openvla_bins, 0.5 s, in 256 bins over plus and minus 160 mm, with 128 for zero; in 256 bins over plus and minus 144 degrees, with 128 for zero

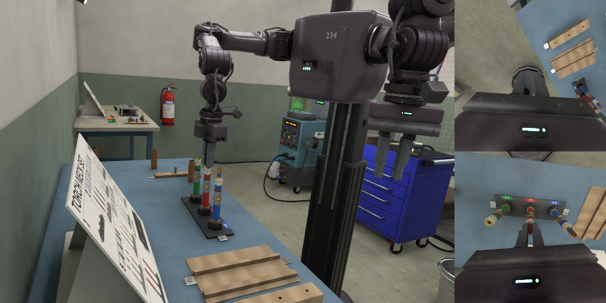R -56 31 894, -8 96 25, 56 25 -79, 9. L 287 35 537, -8 96 25, -97 -13 19, 20. Base. Camera 434, 8 -96 -25

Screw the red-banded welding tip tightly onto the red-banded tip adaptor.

127 128 128 128 128 128 55 128 128 128 128 128 128 46 128 128 128
